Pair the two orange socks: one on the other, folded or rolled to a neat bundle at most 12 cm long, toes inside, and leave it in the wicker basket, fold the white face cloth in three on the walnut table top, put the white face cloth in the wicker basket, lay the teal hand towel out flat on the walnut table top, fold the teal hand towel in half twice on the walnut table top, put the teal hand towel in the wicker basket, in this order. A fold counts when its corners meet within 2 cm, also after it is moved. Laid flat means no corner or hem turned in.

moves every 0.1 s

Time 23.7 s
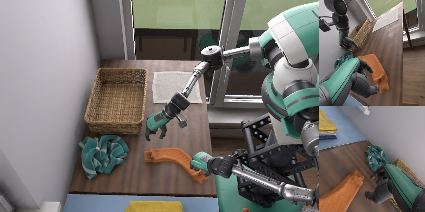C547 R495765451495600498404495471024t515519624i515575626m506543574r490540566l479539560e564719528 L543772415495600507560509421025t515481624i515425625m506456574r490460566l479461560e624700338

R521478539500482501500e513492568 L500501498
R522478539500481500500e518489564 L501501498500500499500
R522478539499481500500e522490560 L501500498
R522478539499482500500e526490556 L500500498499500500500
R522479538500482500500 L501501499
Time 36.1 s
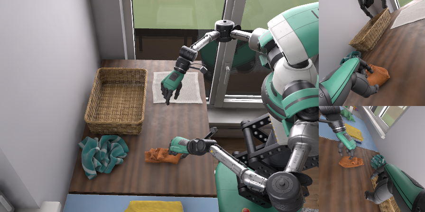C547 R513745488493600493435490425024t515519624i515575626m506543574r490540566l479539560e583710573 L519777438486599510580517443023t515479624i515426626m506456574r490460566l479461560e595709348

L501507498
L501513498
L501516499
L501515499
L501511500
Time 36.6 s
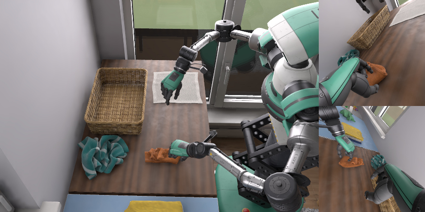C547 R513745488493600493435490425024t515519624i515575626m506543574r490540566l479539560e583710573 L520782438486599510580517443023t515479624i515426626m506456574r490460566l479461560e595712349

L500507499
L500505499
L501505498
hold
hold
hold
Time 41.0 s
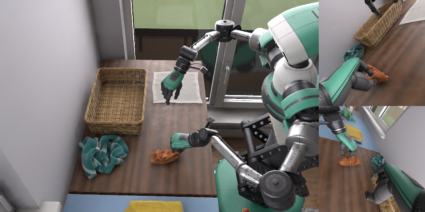C547 R513745488493600493435490425024t515519624i515575626m506543574r490540566l479539560e583710573 L520773440492600504592509462000t515463625i516445626m506455563r490458556l478458551e591712351

L483481498497485492500
L479486497497484490500
L476491497497485489500e462494535
L475495498497486489500
L476500498498486489500
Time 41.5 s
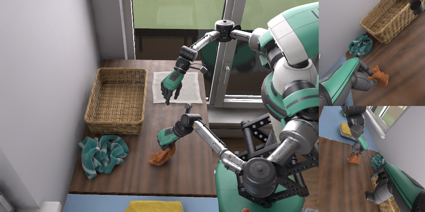C547 R513745488493600493435490425024t515519624i515575626m506543574r490540566l479539560e583710573 L508767440511599499599488488000t515463625i516445626m506455563r490457556l478458551e579709361

L476505497499485489500
L477510496499485489500
L478514496500486489500
L481518497501487489500
L485519497501489490500
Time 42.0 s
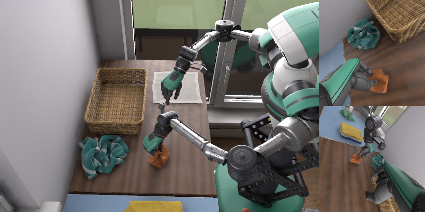C547 R513745488493600493435490425024t515519624i515575626m506543574r490540566l479539560e583710573 L497774439533594505593467513000t514463625i516445626m506455563r490457556l478458551e569711374

L490516497500492493500
L494511497500495497500
L498505498500497499500
hold
hold
hold
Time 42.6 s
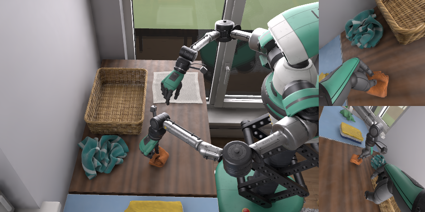C547 R513745488493600493435490425024t515519624i515575626m506543574r490540566l479539560e583710573 L494777439537592507590462520000t514463625i516445626m506455563r490457556l478458551e567713380

L495501497
L489501497t502485494i502514494m500500502r500500501l500500501
L486501497t501499498i500499498m500501505r500500504l500500503
L486501497t501510499i499488499m500502509r500501506l500501505
L487500497t501513500i499485500m500501505r500502508l501502507
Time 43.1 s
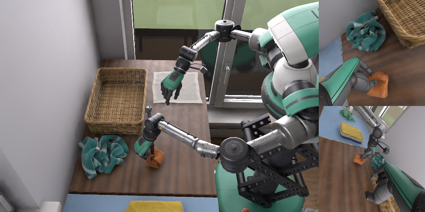C547 R513745488493600493435490425024t515519624i515575626m506543574r490540566l479539560e583710573 L488777438538592507590462520001t514465624i516442625m507456567r490457559l478459554e565713385

L488500497t501514500i499486500r500502506
Lt500507500i499493500m500500502
L499501498t500501500i500499500m500500502
Lr500500501l500501501
Lm500500502
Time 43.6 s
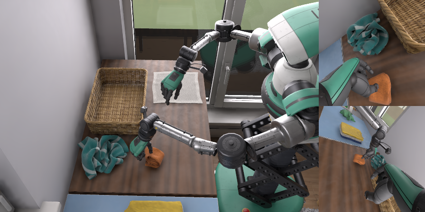C547 R513745488493600493435490425024t515519624i515575626m506543574r490540566l479539560e583710573 L484777437537592507590462520018t515476624i515430626m507457572r490459566l479461560e563713388

Lm500500502
Lm500500502
L503501499
hold
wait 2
L502493499t500506500i500495500e494493517
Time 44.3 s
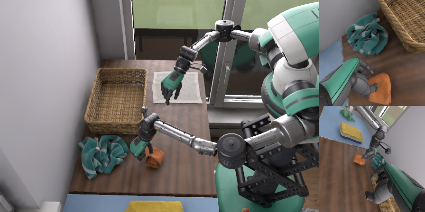C547 R513745488493600493435490425024t515519624i515575626m506543574r490540566l479539560e583710573 L484777437537593507590462520018t515476624i515430626m507457574r490459566l478461560e563713388

L502484499t500511500i500489500e493489516
L503475499501502501500t500516500i500484500e494487511
L505472498501505502500t500518500i500482500
L508476497502509503500t500519500i500482500
L512484497502512503500t500517500i500484499
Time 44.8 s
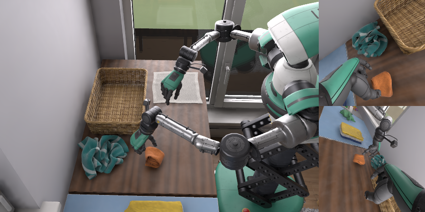C547 R513745488493600493435490425024t515519624i515575626m506543574r490540566l479539560e583710573 L486765437535594506593465513049t515497625i515408626m507457574r490459566l478461560e564708383

L514491496502514504500
L514494496503516505500
L514496496503517505500
L514496496503517505500
L514496496503517505500
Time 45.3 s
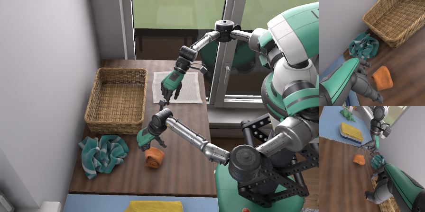C547 R513745488493600493435490425024t515519624i515575626m506543574r490540566l479539560e583710573 L492761436527596500595474483065t515508624i515399625m507457574r490459566l478461560e571708371

L514495495503516504500
L514495495503516504500
L514496496503516505500
L514496496503517505500e502498497
L514496495503517505500
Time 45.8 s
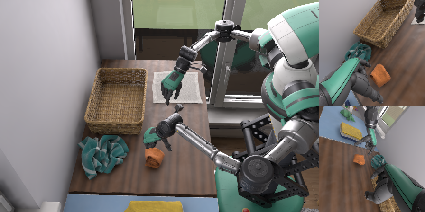C547 R513745488494600493435490425024t515519624i515575626m506543574r490540566l479539560e583710573 L499759434517598498587484454065t515508624i515399625m507457574r490459566l478461560e578708362

L514495495503516505500
L514495495503516504500
L515496495503517504500
L514496495504517505500
L514496496503516505500
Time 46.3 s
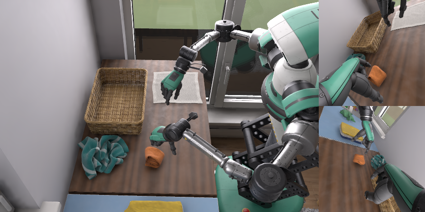C547 R513745488493600493435490425024t515519624i515575626m506543574r490540566l479539560e583710573 L505755433507600499570495429065t515508624i515399625m507457574r490459566l478461560e585709355

L514496496503516505500
L513496495503516504500
L512497495503515504500
L510498496502511503500
L507499497501507502500
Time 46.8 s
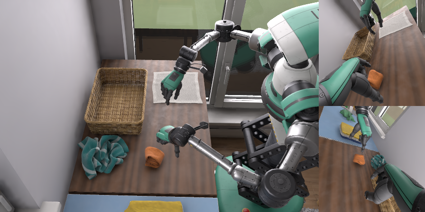C547 R513745488493600493435490425024t515519624i515575626m506543574r490540566l479539560e583710573 L511753431499600503549503413065t515508624i515399625m507457574r490459566l478461560e590709351

L504500498501504501500
hold
hold
L497505499500503500500t500502500i500498500
L491510501500506500500t500505499i500496499
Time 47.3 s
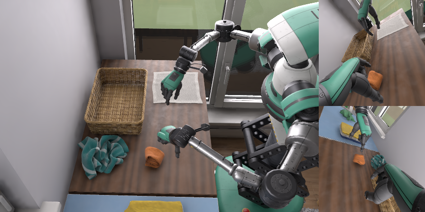C547 R513745488493600493435490425024t515519624i515575626m506543574r490540566l479539560e583710573 L511753431498600503544504410066t515508624i515398625m507457574r490459566l478461560e590710351

L484518504500511499500
L478525505500515499500e464510536
L475528506500517500500
L476526506500516500500
L483521505500513500500
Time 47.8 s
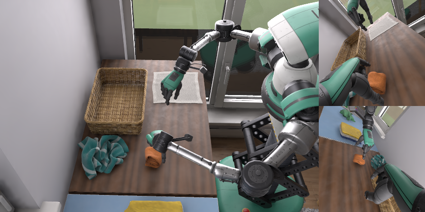C547 R513745488493600493435490425024t515519624i515575626m506543574r490540566l479539560e583710573 L500765434500600504520504402072t515512623i515395624m507457574r490459566l478461560e577715365

L489513503500508501500
L495506500500504501500
hold
hold
hold
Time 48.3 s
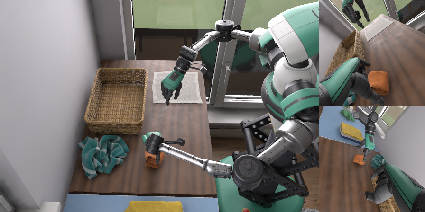C547 R513745488493600493435490425024t515519624i515575626m506543574r490540566l479539560e583710573 L496768436500600504512504401072t515512623i515395624m507457574r490459566l478461560e574717370

L501502499
L501508499
L502514499
L502518499
L502520499
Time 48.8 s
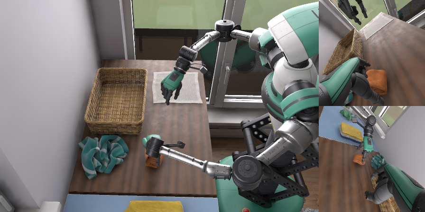C547 R513745488493600493435490425024t515519624i515575626m506543574r490540566l479539560e583710573 L496774436500600504512504401072t515512623i515395624m507457574r490459566l478461560e574719371

L502521499
L502521499
L501520498
L501517498
L502511499
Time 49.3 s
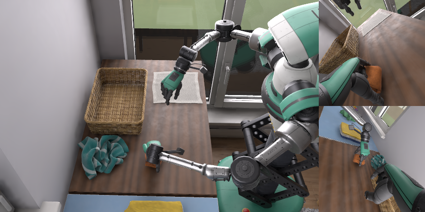C547 R513745488493600493435490425024t515519624i515575626m506543574r490540566l479539560e583710573 L496784435500600504512504401072t515512623i515395624m507457574r490459566l478461560e574723373

hold
L502502499
L502502499
L501503499
L501503499
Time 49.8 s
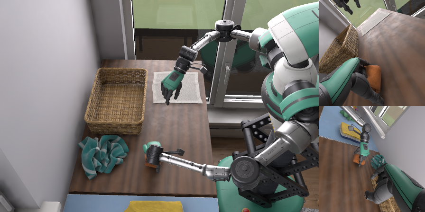C547 R513745488493600493435490425024t515519624i515575626m506543574r490540566l479539560e583710573 L496785436500600504512504401072t515513623i515395624m507457574r490459566l478461560e574724374

L502503499
L502503499
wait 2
Lt500492502i500502501
Lt500489502i500504502
hold
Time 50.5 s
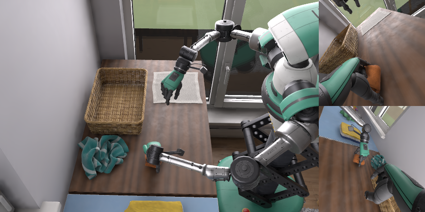C547 R513745488493600493435490425024t515519624i515575626m506543574r490540566l479539560e583710573 L496785435500600503512503401068t515510623i515397625m507457574r490459566l478461560e574724374

Li500505501
Lt501492501i500504500
L501502500
Lt501492501
Lt500493501
L502502499t500492501
hold
Li500492498
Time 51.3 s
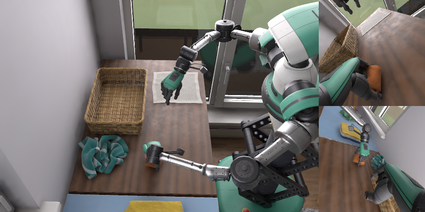C547 R513745488493600493435490425024t515519624i515575626m506543574r490540566l479539560e583710573 L496785435500600503512503401057t515503624i515406627m507457574r490459566l478461560e574724374

Lt500493500
L502502499
hold
Lt500493501
Lt500492501
hold
L501502500t500494500
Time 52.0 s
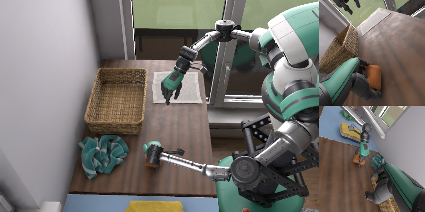C547 R513745488493600493435490425024t515519624i515575626m506543574r490540566l479539560e583710573 L496785435500600503512503401054t515496624i515398625m507457574r490459566l478461560e574724374

L501502500
Lt500495500
Lt500495500
Lt500494500
L502501499
hold
L502502499t500495500
Lt500495500
hold
L501502500
Lt501495500
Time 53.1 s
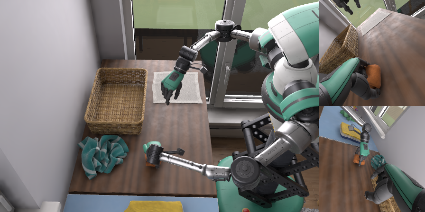C547 R513745488493600493435490425024t515519624i515575626m506543574r490540566l479539560e583710573 L496785435500600503512503401048t515490624i515398625m507457574r490459566l478461560e574724374

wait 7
Lt500497500
Lt500498500i500503501
Lt500493500i500509502m500500498r500500498l500499498
Lt501487499i500514503m500500497r500500497l501500497
Lt501486499i500513503m500500497l501499497
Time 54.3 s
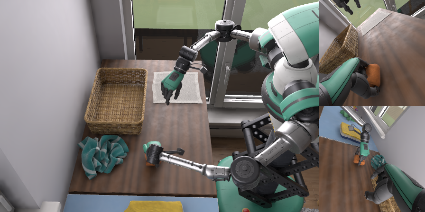C547 R513745488493600493435490425024t515519624i515575626m506543574r490540566l479539560e583710573 L496785436500600503512503401035t515482624i515408627m507456572r490459564l479461558e574724374

Lt501487498i500510501m500500497r500500497l501499497
Li500507500m500500497r500500497
Lt500494499i500505499m500500497l500500498
L502501498500500500500i500502499m500500497r500500497l500500498
Li500500499m500500497l500500498
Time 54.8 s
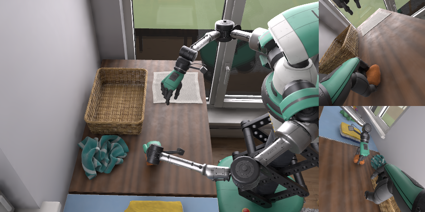C547 R513745488493600493435490425024t515519624i515575626m506543574r490540566l479539560e583710573 L496785436500600504512504401019t516472623i515420629m507456567r490460560l479460554e574724374

Lt500497500i500500499m500500497r500499497l500499498
Lt500494500i500505498m500500497l500499498
Lt501472496i502524493m500499498r500499498l500499498
Lm500499498
Lr499499499l500499499
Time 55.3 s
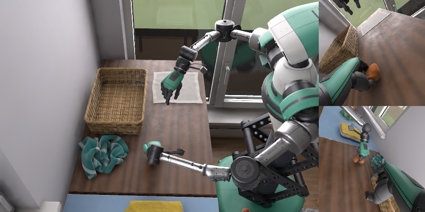C547 R513745488493600493435490425024t515519624i515575626m506543574r490540566l479539560e583710573 L496785435500600504512504401000t515458623i516433625m507455563r490459557l478459551e574724374

Lm500499499r499499499
hold
Lt501486495r500499499
hold
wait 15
L501493499
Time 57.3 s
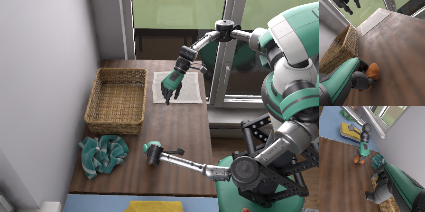C547 R513745488493600493435490425024t515519624i515575626m506543574r490540566l479539560e583710573 L496784436500600503512503401000t516457624i516432625m507455562r490457556l478458551e574724374

L501483499
L501469499t501486495
L501458500
L500454500500499500500
L499456500501497500500e489480506
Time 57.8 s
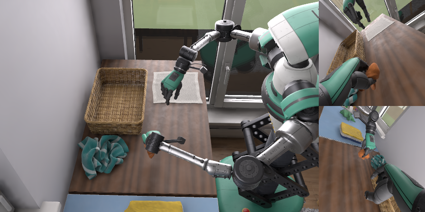C547 R513745488493600493435490425024t515519624i515575626m506543574r490540566l479539560e583710573 L496765436500600503513503401000t516457624i516432625m507455562r490457556l478458551e574718370

L494466501502493501500
L490477502503489502500
L486486504503485503500
L484492504503483503500
L484495505504482503500
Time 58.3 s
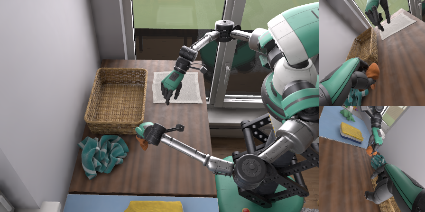C547 R513745488493600493435490425024t515519624i515575626m506543574r490540566l479539560e583710573 L488754438495600507536509407000t514456624i516432625m507455562r490457556l478458551e574713368

L484495506504482503500
L483495505503482504500
L483495505503482504500
L484496505503482504500
L484495505504482504500e488492516
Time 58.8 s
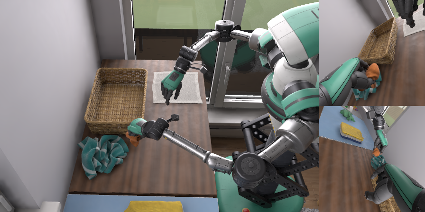C547 R513745488493600493435490425024t515519624i515575626m506543574r490540566l479539560e583710573 L478752442486599509564516425000t513456624i516432625m507455562r490457556l478458551e573712369

L483495505504482504500
L483494505503482503500
L484495505503482503500
L483494505504482504500
L484495506504482504500
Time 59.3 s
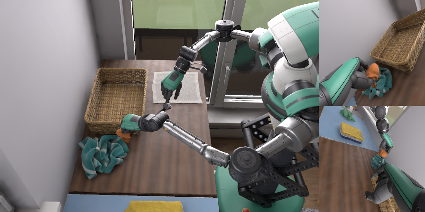C547 R513745488493600493435490425024t515519624i515575626m506543574r490540566l479539560e583710573 L468748445477597510584525451000t513456624i516432625m507455562r490457556l478458551e570710372

L484495505503481503500
L484495505503482503500
L486495504503484504500
L490496503502487503500
L494498501502491502500
